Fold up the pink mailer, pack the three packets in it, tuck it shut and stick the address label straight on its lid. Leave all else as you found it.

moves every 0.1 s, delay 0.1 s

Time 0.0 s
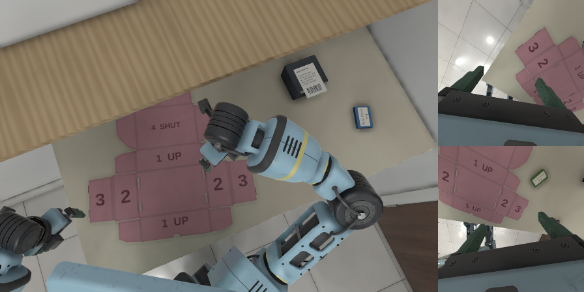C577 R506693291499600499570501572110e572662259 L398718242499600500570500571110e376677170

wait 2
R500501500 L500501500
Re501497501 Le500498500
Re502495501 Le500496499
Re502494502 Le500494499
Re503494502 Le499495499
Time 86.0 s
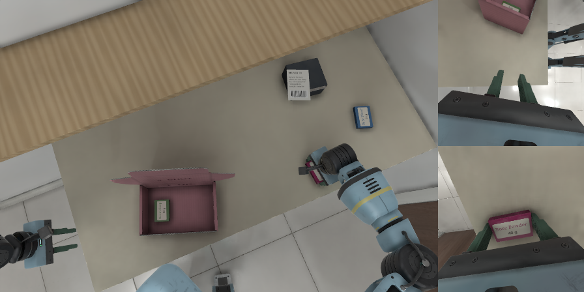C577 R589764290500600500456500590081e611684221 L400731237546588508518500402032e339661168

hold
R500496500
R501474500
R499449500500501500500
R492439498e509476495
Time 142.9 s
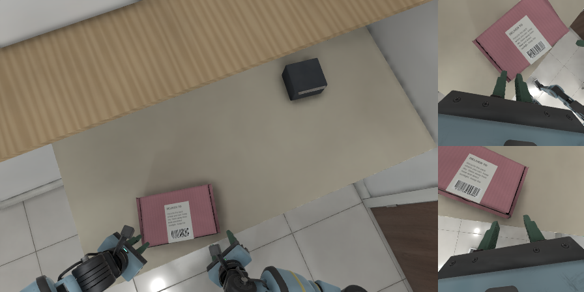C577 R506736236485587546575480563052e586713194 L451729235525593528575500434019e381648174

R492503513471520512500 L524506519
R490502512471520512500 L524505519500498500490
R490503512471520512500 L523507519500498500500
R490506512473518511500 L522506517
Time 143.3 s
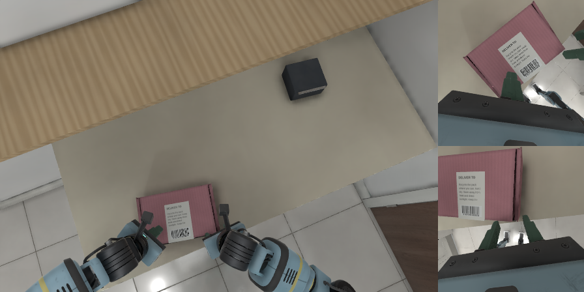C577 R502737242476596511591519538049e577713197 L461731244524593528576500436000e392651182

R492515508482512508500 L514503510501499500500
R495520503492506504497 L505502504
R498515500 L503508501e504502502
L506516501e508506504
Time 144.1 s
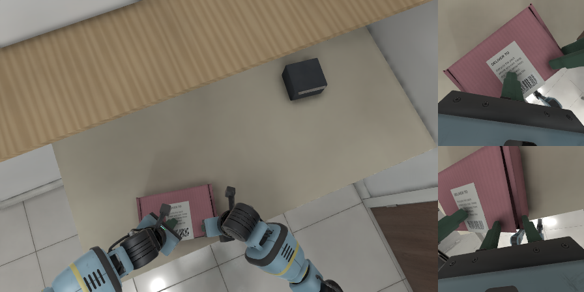C577 R499743245466594494592534517046e570715197 L469741248524593529577500436000e403658188

R500501500
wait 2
R498500500
R496500500
R496503500
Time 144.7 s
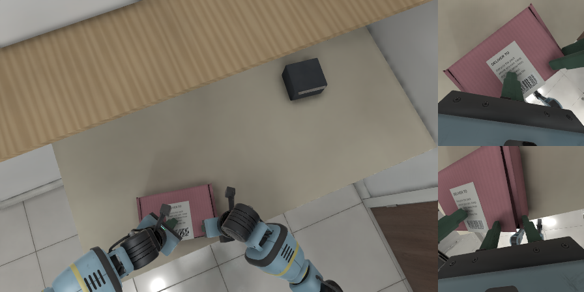C577 R499743245466594494592534517046e570715197 L469741248524593530577501437000e403658188

R497505500 L502504500
R497506499 L507503501
L512503502
L516503503
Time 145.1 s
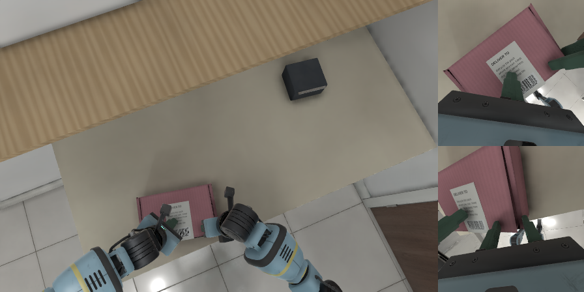C577 R499743245467594494593533517047e569715197 L470741248523593529577501437000e404658188

L515503502
L511503501
L506503501
hold
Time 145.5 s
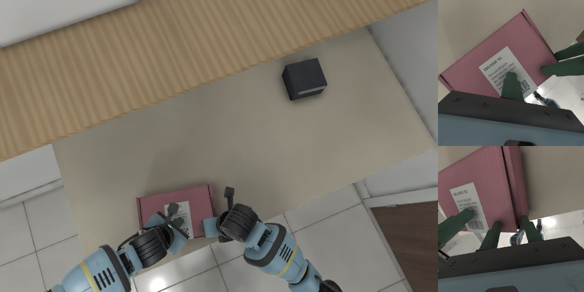C577 R499743245467594494593534517047e569715197 L474741249523593529577501437000e407658189

hold
L493491496496494497511
L484481491492487496527
L478482490489480495500e481487491
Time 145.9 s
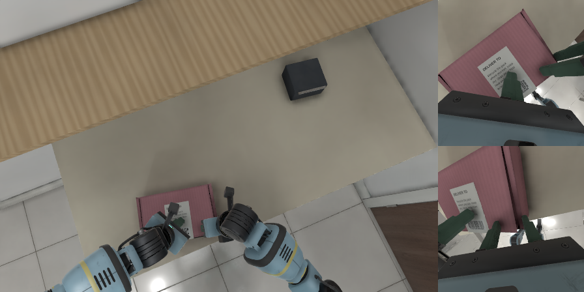C577 R499743245467594494593534517047e569715197 L474740248523593528579498439000e406658189

L479494488487477494532e485493493
L479500487486476494500e484498492
R498505499500500500512 L480500487486476494519e484500492
R495502499500500499500 L480499487486476494500e484499491
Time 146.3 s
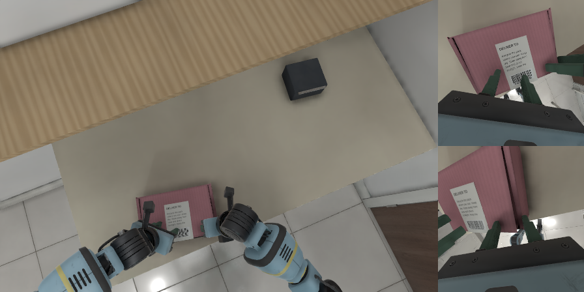C577 R499743245467594494593534517047e569715197 L463735242524596517595481474051e397655185

R493498498500500498524 L481501487486477494514
R494496499501500497500 L483506489488479495500
R494495499501500497500 L487513491490483496500
R495499499 L493517494494490497500
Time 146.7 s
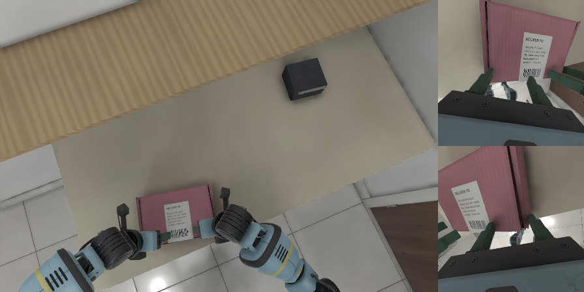C577 R496743244470595494594531517071e567714198 L456736238527596508596472507072e392656182

R497506499 L499519498
R498506500 L500512500
L500505501500500501500
hold
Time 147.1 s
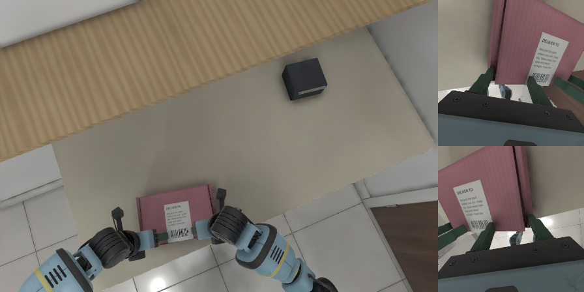C577 R495742244471596495594529517071e565713199 L455741236529596506594471518071e391659182

hold
R498502500 L500502500
R496500500 L501499501
R492499499 L506499502
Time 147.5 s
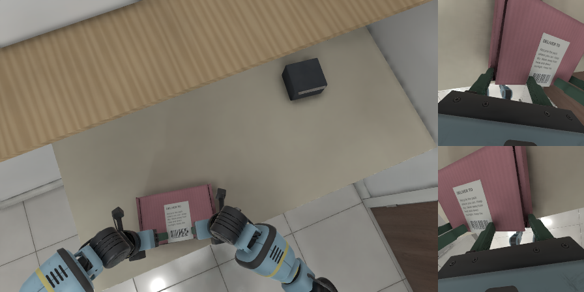C577 R495742244472596495594529517072e565713199 L454741236528596505594472518072e391659182

R488500498 L511499502e507498504
R491500498 L509500501e506498504
R493501498 L508500501e503500502
Le501503501
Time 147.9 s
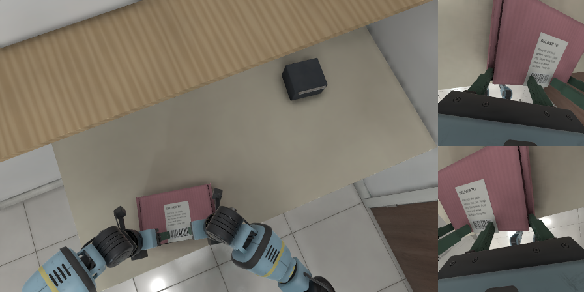C577 R493742244473596495595527517073e563713200 L456741237527596505594473518073e393658183

hold
hold
hold
hold
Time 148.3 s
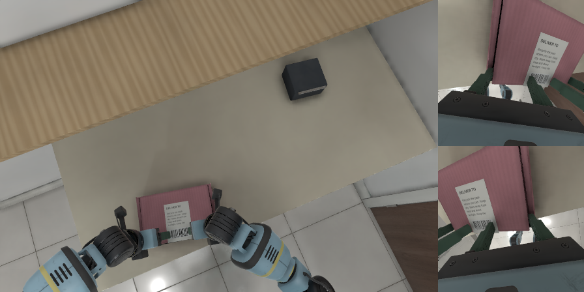C577 R493742244474596495595527517073e563713200 L456741237526596505595473518073e393658183

hold
hold
hold
R494492499497499502500 L506491501498502496500
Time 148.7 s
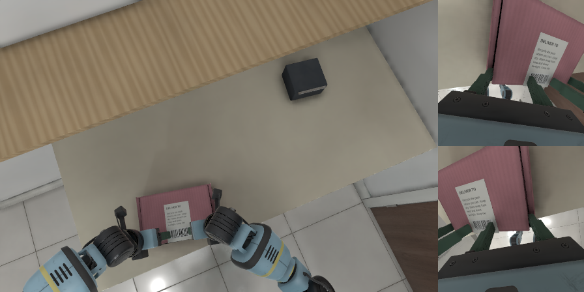C577 R493742244473596495595527517073e563713200 L456741237526596505595473518073e393658183

R494484500494498502500 L506483502495503496500
R494480502493497501500e494482512 L505479504494503496500
R494480503493497501500e496476515 L505479505494503496500
R494480504493497501500e496475515 L505479506494503496500
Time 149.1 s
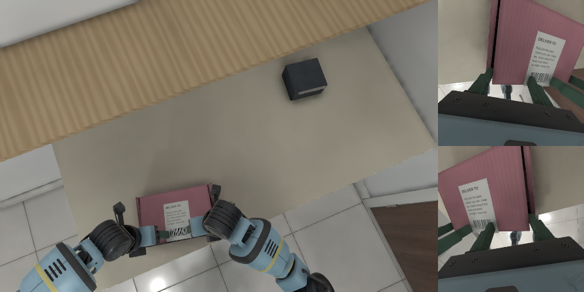C577 R492737244474596488595527517073e561709203 L456736237528596498594473518073e393658183

R494482505493497501500e494475514 L505480507494503497500
R494482506493497501500e492475513 L504480509494503497500
R494482507493497501500e491474512 L504480510494503496500
R493484507493497500500e488473512 L504481511494503496500
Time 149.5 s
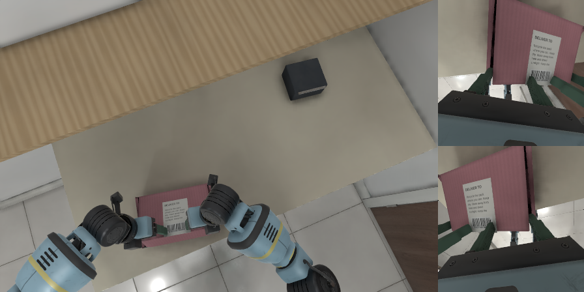C577 R492729247476595478595528516073e559697209 L455728240530595488594473518073e397657185

R493485508494497500500e487474510 L504483511495503497500
R494490505e490483505 L505488508
Re495494501
hold
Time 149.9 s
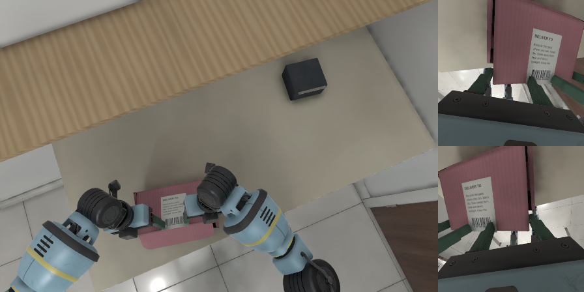C577 R491723251478593470595528515073e555687213 L455722244531593479594473518073e404657188

L506499500500501498500
hold
hold
R495503499497498501500 L506501502499501497500
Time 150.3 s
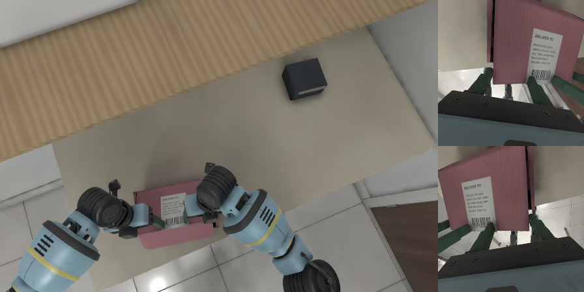C577 R491723251478593470595528516073e555687213 L455722244531593479594473518073e404657188

R495506500495497501500 L505504503497502497500
R494508501495497501500 L505507503496503497500
R495507500496497501500 L505506504497502497500
R495504499 L506503502498501497500
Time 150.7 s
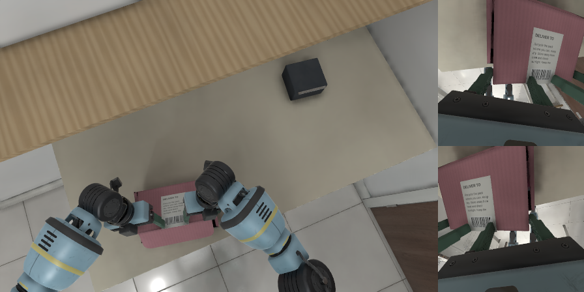C577 R491725252479591465595528516073e551686213 L454724245531591474594473518073e407660190

R496501498 L505499501
R502498499 L499496499
R512494501500499502486 L490492497501501498485
R528485505500501505500e534496504 L476482493503501500500
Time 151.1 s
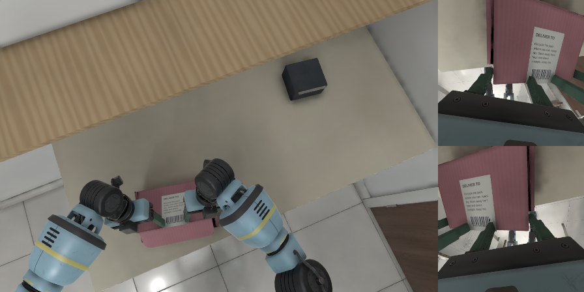C577 R491726252480591463594528517073e550686213 L454725245532590472594472518072e409662190

R539477507502502509478e552494503 L468475489506502502476e463475483
R538481506504504516500e560504495 L475481484511503504500
R531490503505506521500 L486491480516504506500
R528495502506507525491 L490497478518504508486
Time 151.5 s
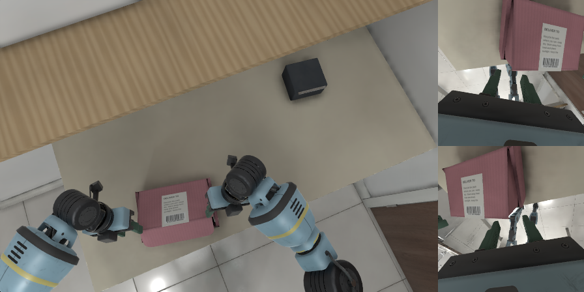C577 R507718255462587468589544514049e576688211 L443717239528594483596474512042e390651181

R527494501507507528500 L492497477521505509500
R525497500509506530495 L493498475522506509485
R516503497511502531500 L494497473523506510500
R506509493513498531497 L494497473523506510486e480481473
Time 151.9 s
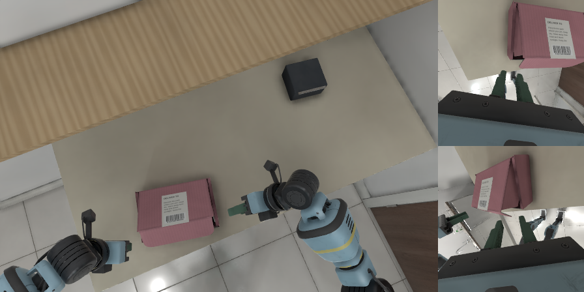C577 R517716255431570482569571514035e593697201 L439716230517598508599483499014e380644171

R496515490515494529500 L493497473523506510500
R492518488516492528500 L494497477520505508500
R490519487517492528500 L498498488511503504500
R491519486517492528495 L500500497
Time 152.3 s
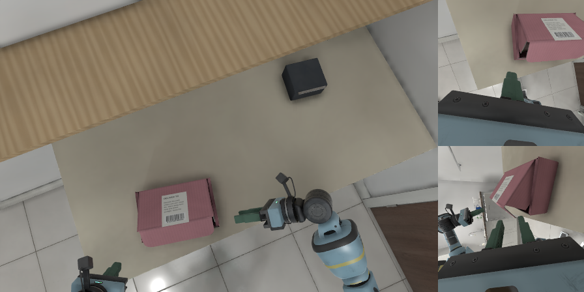C577 R517722250406533489526588539032e596716185 L437714218506591541599499487000e371639160

R491519486517491528500
R493516487515492524500
R495509492509496513500
hold
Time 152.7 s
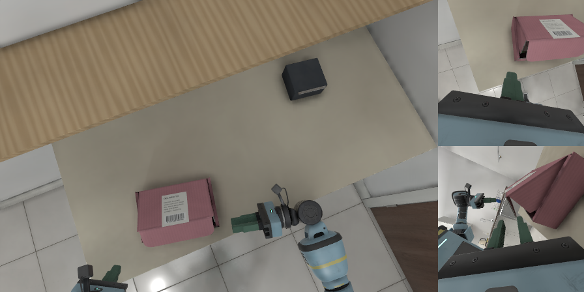C577 R514729245402502483492581559027e587725180 L437715218506591542599500487000e371639160

hold
hold
hold
hold
R500499501
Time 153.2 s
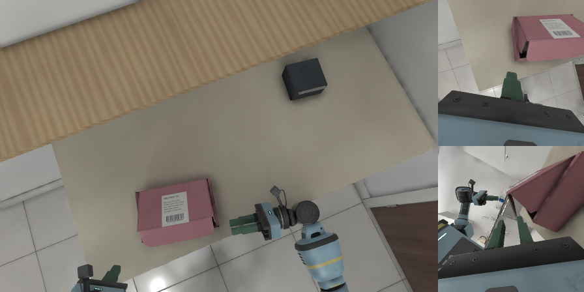C577 R513730245402500482489579561027e586725180 L437715218506591542599500487000e371639160

L499500501
R500500501
L500501500
hold
